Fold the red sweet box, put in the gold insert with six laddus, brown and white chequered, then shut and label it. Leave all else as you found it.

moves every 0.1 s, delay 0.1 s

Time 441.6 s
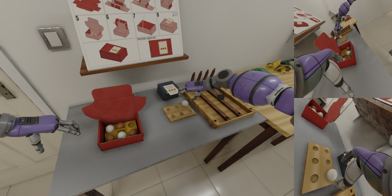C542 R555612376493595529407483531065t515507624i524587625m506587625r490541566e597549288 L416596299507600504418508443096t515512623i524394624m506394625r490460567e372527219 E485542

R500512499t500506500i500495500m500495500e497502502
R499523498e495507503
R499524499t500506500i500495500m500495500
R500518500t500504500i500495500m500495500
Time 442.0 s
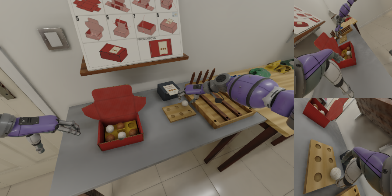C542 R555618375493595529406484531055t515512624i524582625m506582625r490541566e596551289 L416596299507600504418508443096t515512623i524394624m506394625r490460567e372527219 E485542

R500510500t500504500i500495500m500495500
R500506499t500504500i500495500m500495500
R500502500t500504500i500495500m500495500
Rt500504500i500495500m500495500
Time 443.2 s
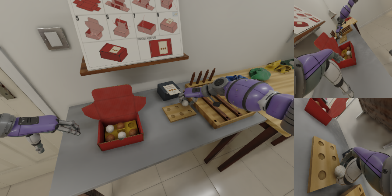C542 R555622375493595529407484531036t515518625i524569626m506568625r490541566e594554289 L416596299507600504418508443096t515512623i524394624m506394625r490460567e372527219 E485542

Rm500497499
Ri499495499m500496499r500500497
R499497499i499494499r500500497
R496479496
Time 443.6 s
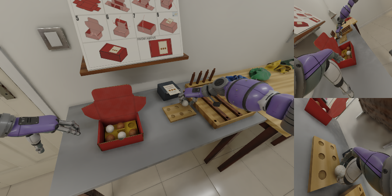C542 R555622375493595529407484532033t515520624i524569626m506568625r490541562e594554289 L416596299507600504418508443096t515512623i524394624m506394625r490460567e372527219 E485542

R491463490500501500500r500500497
R481468478500502499500
R471483465501502498500t501510499m500496499r500501497
R465492459501503498500t501511498i499493498
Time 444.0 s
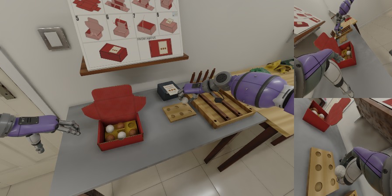C542 R549610368495595530407485533033t515520624i524569626m506567625r490541559e601547285 L416596299507600504418508443096t515512623i524394624m506394625r490460567e371527219 E485542

R464495459500503499500t501513498m500495498r500501498e511485489
R463496458500503500500r499501498
R464496458501503499500
R463496459r500501499
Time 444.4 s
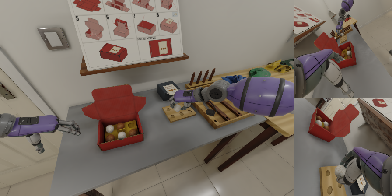C542 R533608350499595531408486537033t515520624i524568625m506567625r490542556e606541279 L416596299507600504418508443096t515512623i524394624m506394625r490460567e372527219 E485542

R461495463500503499500
R455495472500504499500
R451495484501504499500
R448495492501503498500e467517533
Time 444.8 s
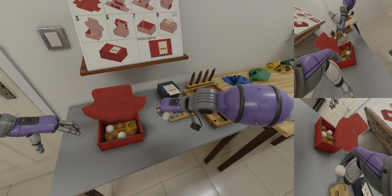C542 R515606336502595532410488541033t515520624i524568625m507567625r490543556e604544282 L416596299507600504418508443096t515512623i524394624m506394625r490460567e371528219 E485542

R446495497501503498500e460516535
R446495498501503499500e455515533
R445496498501503499500e450515531
R447499499501503498500e448514527
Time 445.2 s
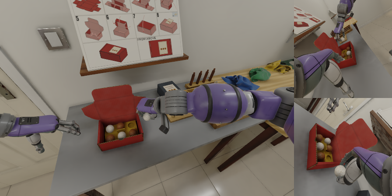C542 R492604335506594533412489545033t515520624i524568625m507567625r490543556e587551296 L416596299507600504418508443096t515512623i524394624m506394625r490460567e372527219 E485542

R450505499501502498500e449514520
R465522503501501499500e463518509
R481539506501501500500e478522500
R494538505
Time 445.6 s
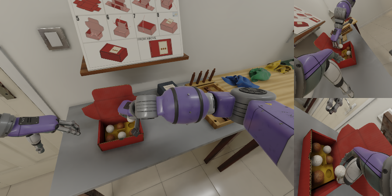C542 R474610335509594534413491548033t515520624i524568625m507567625r490543556e567558305 L416596299507600504418508443096t515512623i524394624m506394625r490460567e372527219 E485542

R499527502
R501517500t502511498m500496499
R501510500
hold
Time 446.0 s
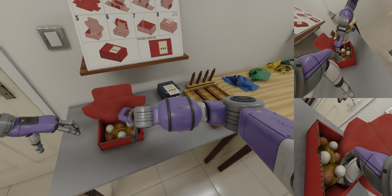C542 R473621336509594534413491548033t515520624i524568625m507567625r490543556e564564303 L416596299507600504418508443096t515512623i524394624m506394625r490460567e372527218 E485542

R501501500t501511498i499494499
hold
R500501500
Rt501508499i499495499m500497499
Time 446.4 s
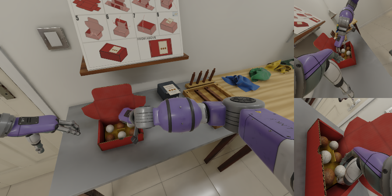C542 R473621336509594534413491548033t516520624i524569626m507567625r490543556e564565303 L416596299507600504418508443096t515512623i524394624m506394625r490460567e372527218 E485542

Rt500503500i500498500m500499500
Rt500499500i500501500m500501500
Rt500499500i500501500m500501500
Rt500498500i500502500m500502500
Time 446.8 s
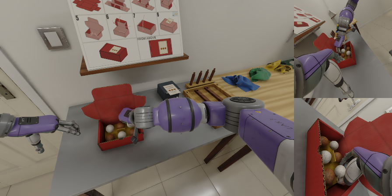C542 R473621336509594534413491548035t515519624i524570626m507568625r490543556e564565303 L416596299507600504418508443096t515512623i524394624m506394625r490460567e372527219 E485542

Rt501497500i500502500m500503500
Rt501497500i500503500m500503500
Rt500499500m500503500
Rt500501500
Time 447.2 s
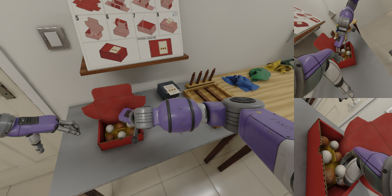C542 R473621336509594534413490548041t516516624i524573626m507571625r490543556e564565303 L416596299507600504418508443096t515512623i524394624m506394625r490460567e371527219 E485542

Rm500502499
Rm500502499
hold
R500499500
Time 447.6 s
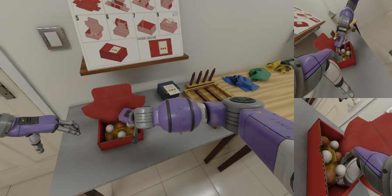C542 R473621336509594534413491548041t516517624i524574626m507572624r490543556e564565303 L416596299507600504418508443096t515512623i524394624m506394625r490460567e372527219 E485542

R499493498
R499487495
R498480492i500502500m500502501r500499503
R498477491t499501500r500498506
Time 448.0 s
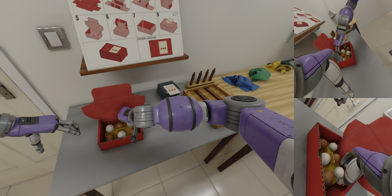C542 R473618335509593534413491548041t516517624i524574626m507573624r490543556e564564303 L416596299507600504418508443096t515512623i524394624m506394625r490460567e372527218 E485542

R499484494r500498508
Ri499500499
R500500500r500499504
hold
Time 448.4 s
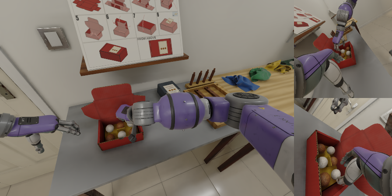C542 R472612333509594534413491548042t515518624i524575625m507575625r490541564e565562304 L416596299507600504418508443096t515512623i524394624m506394625r490460567e372527218 E485542

R501499500t500501500m499499500r500500502 L500500501500499499500t500498501i500507501m500503500
R507494500497504505500t500506499i500498500m499497499r500501500e511496498 L498498504499494496500t500492501i500512501m500509500
R515489500494508510500t500501500i500499500m500499500r500500501 L497496507498488492500t500489501i500515501m500513500
R518488500493509512500 L497495509497485490500t500488500i500513500m500513500
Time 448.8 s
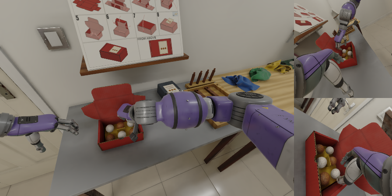C542 R474610333505595531415488552038t515521624i523574625m506573625r490541565e567561303 L416595300511599503422510438090t515507624i524404625m506400625r490460567e372528218 E485542

R519488499492509512500 L497496509497485489500t500488500i500512500m500512500
R519488499492510512500m500501500 L497496509498485489500t500487500i500512500m500512500
R519488500492510512500 L496496509498485489500t500486500i500511500m500512500
R518488500492509512500 L496495509498485489500t500488500i500505500m500511500
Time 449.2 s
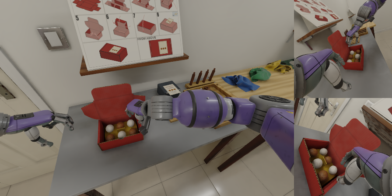C542 R482605332492598520427480565040t515519624i523574625m507574625r490540566e578560299 L415593304526597503440519422058t515491624i524420625m506416625r490460567e371529217 E485542

R519488500492509512500 L497496509498485489500t500497500i500504500m500505500
R519488499493509512500 L497496508498485490500t500497500m500504500
R518489499493509512500 L497496508497485490500t500497500
R518489500492510512500 L497496508497485489500i500502500m500502500r500500499
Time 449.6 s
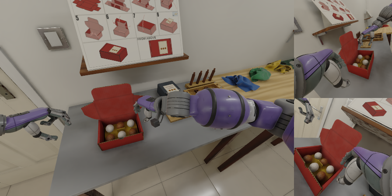C542 R489600331476596512441476577040t515519624i523574625m506574625r490540566e589558292 L414591308540591508463523410044t515484624i524425625m506424625r490460567e371530215 E485542

R517489502492510512500 L497497508498486489500t500499500i500501500
R517489503492509512500 L497496508498485489500t500497500i500502500m500502500
R515490504493509512500 L497496508498485490500t500499500i500499500m500500501
R515490506492510512500e515489488 L497496509498485490500m500499500
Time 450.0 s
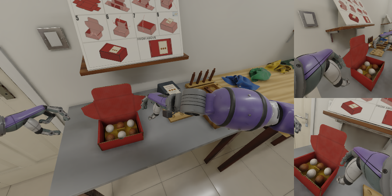C542 R496595332460591505457476587040t515519624i523574625m506574625r490540566e597555286 L414589311552584514488524404039t515480624i524427625m506426625r490460566e371531214 E485542

R514491508492509512500 L498497508497486489500t500501500m500499500
R512492511493509512500 L498496508497485489500
R511493513493509512500 L498496508498485490500
R510492514492509512500 L499496509498486490500
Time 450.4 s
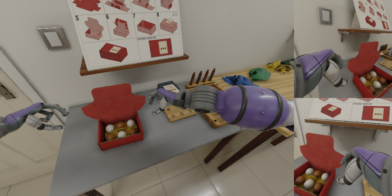C542 R501591336444583502474480595040t515519624i523574625m506574625r490540566e603552281 L413587316561576524514520403040t515481624i524426625m506425625r490460566e371530213 E485542

R509493516492510512500 L499497509497486489500
R508494518493510512500 L499497509497485489500
R506494518493510512500 L499498509497484490500
R504495518492509512500 L500498509498485490500
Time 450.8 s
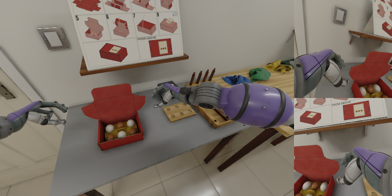C542 R505587343430572502491488599040t515519624i523574625m506574625r490540566e605551278 L413585320566566535537512408040t515481624i524426625m506425625r490460566e371525216 E485542

R501496518493509512500 L501499510498486490500
R492501517494508510500 L508503514497487491500
R485505514495506508500 L514506517498490493500
R488504509497504505500 L511505512499494496500
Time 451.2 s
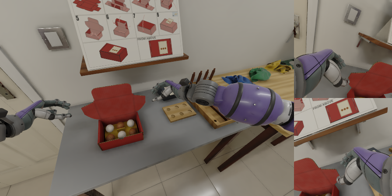C542 R502586350420560504504498600040t515519624i523574625m506574625r490540566e602554280 L415585326567558546556501417040t515481624i524426625m506425625r490460566e372523221 E485542

hold
hold
L500500499
hold
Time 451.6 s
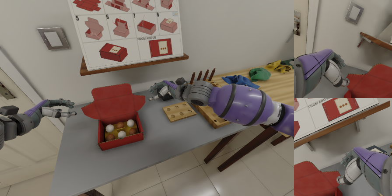C542 R500586352418557506507500600040t515519624i523574625m506574625r490540566e600558282 L417586328566557548559500419040t515481624i524426625m506425625r490460566e373524225 E485542

hold
R488508501t500503500i500499500m500497500 L509507507t500497500i500503500m500503500
R478515502t500505500i500496500m500495500 L517515513t500495500i500505500m500505500e503518518
R477516503t500505500 L517517514i500505500m500505500e503520517
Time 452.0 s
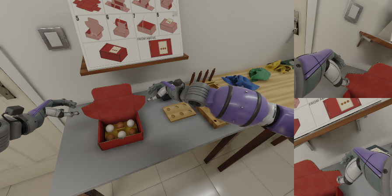C542 R497589352418557505507500600038t515521624i523573625m506573625r490540566e598560283 L419588330566557548559500419038t515480624i524427625m506427625r490460566e373525227 E485542

R483512502t500505500i500497500m500495500 L513512510t500496500i500505500m500505500e503514513
R489508500t500504500i500496500m500495500 L509507506t500496500i500505500m500505500e502510508
R494504500t500504500m500495500 L506504503t500496500i500505500m500505500e501506504
R497502500t500504500i500497500m500495500 Lt500496500i500505500m500505500e501504502
